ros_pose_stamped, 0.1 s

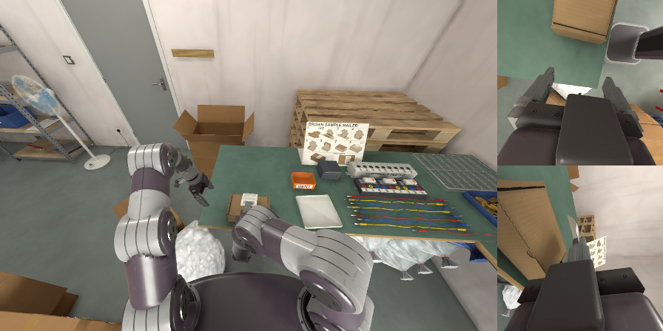R 444 12 159, 98 -10 -16, 17 0 99, 0. L 500 210 153, -1 -32 -95, -100 8 -2, 94. Base. Camera 13 15 837, 72 0 -70, 0 -100 1
right_pose: {position: {x: 0.4444, y: 0.0116, z: 0.1592}, orientation: {x: 0.562, y: 0.516, z: 0.427, w: 0.485}}
right_gripper: {position: 0.0002}
left_pose: {position: {x: 0.4997, y: 0.2104, z: 0.1532}, orientation: {x: 0.669, y: -0.725, z: 0.117, w: 0.114}}
left_gripper: {position: 0.0940}
base: {forward: 0.0000, left: 0.0000, turn_left: 0.000}

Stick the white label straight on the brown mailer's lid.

right_pose: {position: {x: 0.4506, y: 0.0020, z: 0.1563}, orientation: {x: 0.566, y: 0.516, z: 0.427, w: 0.481}}
right_gripper: {position: 0.0000}
left_pose: {position: {x: 0.5059, y: 0.2010, z: 0.1518}, orientation: {x: 0.670, y: -0.726, z: 0.111, w: 0.113}}
base: {forward: 0.0008, left: -0.0009, turn_left: 0.000}
